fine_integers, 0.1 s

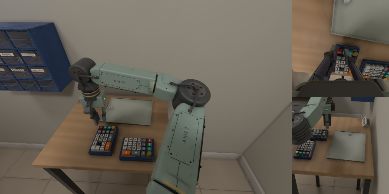R 646 163 73, 0 0 -100, -3 -100 0, 21. Base. Camera 241 -8 511, 78 -7 -62, -10 -100 0
64567,16271,7337,31406,-434,-61,2109,0,0,0

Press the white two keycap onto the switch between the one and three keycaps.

70517,15414,7168,31388,1168,-4,2100,14,8,2
